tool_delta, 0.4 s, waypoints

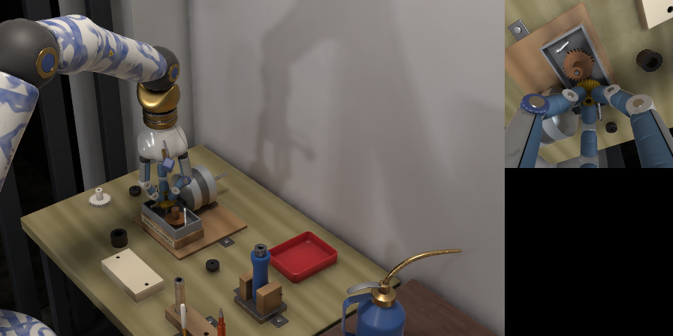R -162 866 1248, -1 100 0, -95 -1 31, 9, tips 0 -12 146, 10 6 147, -11 6 147. Base. Camera 950, 0 55 84, 100 0 0

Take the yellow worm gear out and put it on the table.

R503510449500500500491t500506497i492496496m509495495 B500500500
